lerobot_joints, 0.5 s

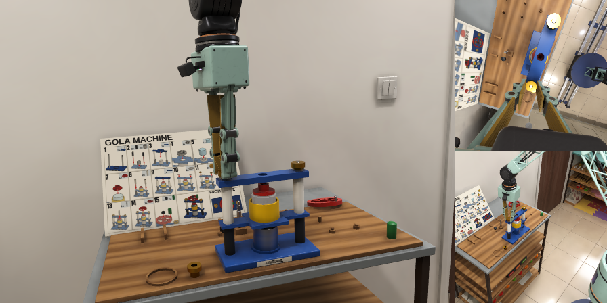R joints 2 35 102 0 42 90, 797 -21 1113, 1 0 -100, -100 2 -1, 31. Torso joints 234. Base. Camera 144 268 1270, 90 -41 -18, -42 -90 -6
{"j1.pos": 1.5, "j2.pos": 35.3, "j3.pos": 101.9, "j4.pos": -0.1, "j5.pos": 42.4, "j6.pos": 89.8, "grip.pos": 18, "t1.pos": 233.7, "forward.pos": 0.0, "left.pos": 0.0, "turn_left.pos": 0.0}

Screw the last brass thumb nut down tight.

{"j1.pos": 1.7, "j2.pos": 35.3, "j3.pos": 101.8, "j4.pos": 0.5, "j5.pos": 42.7, "j6.pos": 104.7, "grip.pos": 12, "t1.pos": 233.7, "forward.pos": 0.0, "left.pos": 0.1, "turn_left.pos": 0.0}
